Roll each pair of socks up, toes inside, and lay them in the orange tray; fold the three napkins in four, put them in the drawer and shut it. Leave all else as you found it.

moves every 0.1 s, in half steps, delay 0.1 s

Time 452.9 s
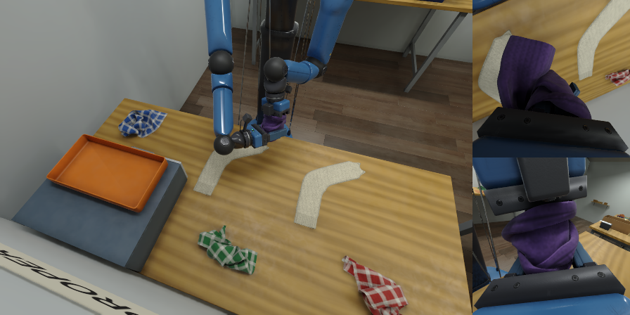C557 R539673395592509538538461416061e483638447 L533675391506592460563466430011e581658465

L500500500
hold
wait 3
R500498500502500501500
hold
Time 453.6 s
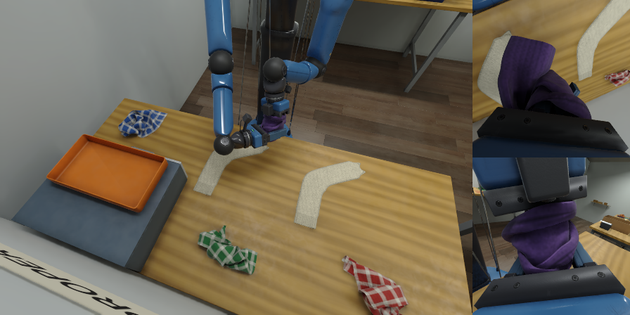C557 R539673395592509538538461416061e483638447 L533675391506592461563466431011e580658464

hold
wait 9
R500502500 L500504500
R500512500e499514502 L500514500e502514501
R500526500e499532504 L502528501e502530501
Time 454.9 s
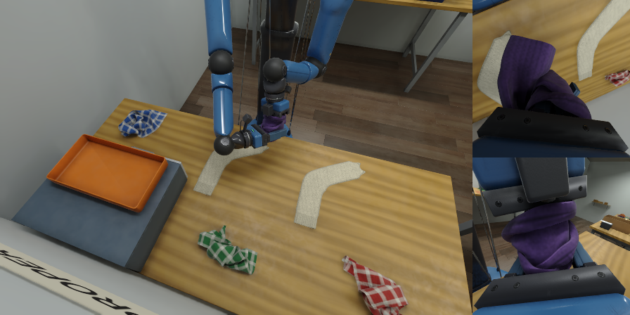C557 R539674395592510538539462416061e483637447 L533676391506592461563466431011e580658464

R500540500e499542502 L502542501e501540502
R500550500e499538496 L500552500e503542503
R498552499e500536494 L500552500e505542504
R500542500e499540498 L500546500e501542502
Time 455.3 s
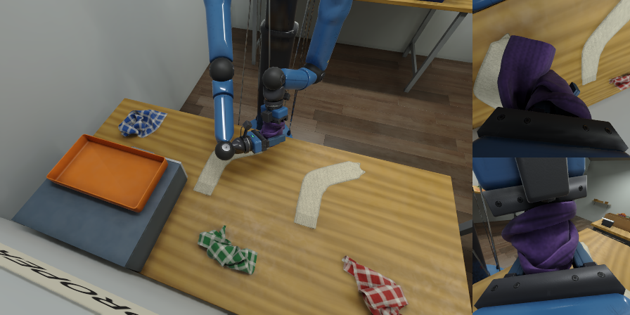C557 R539683395592509538539462416061e483645446 L534686391507592461563466431011e581665465

R500538500e499544502 L500540500e500542500
R500538500e499542502 L500540500e500542500
R500540500e500540500 L500544500e502540501
R500538500e499542502 L500540500e502540501
